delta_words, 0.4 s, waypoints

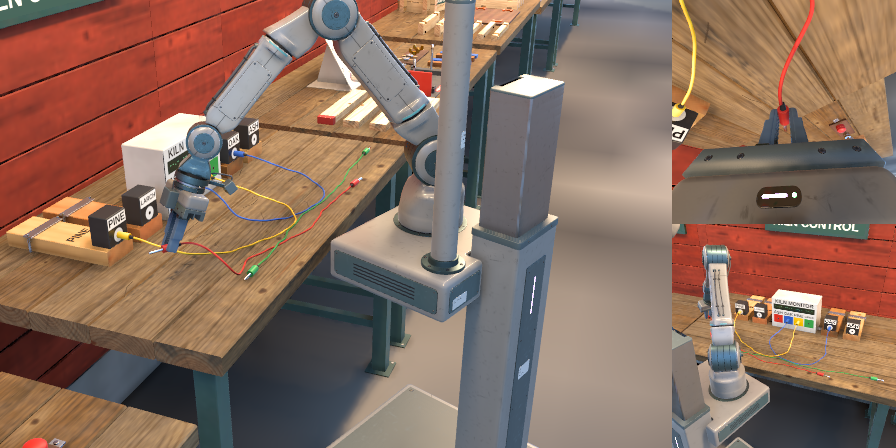R -337 737 1438, -34 91 -24, 56 -1 -83, 14. Base. Camera 856, 0 43 90, 100 0 0

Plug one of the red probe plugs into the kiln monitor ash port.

R right 4 up 6 away 148 cw 22 close 14 B500500500
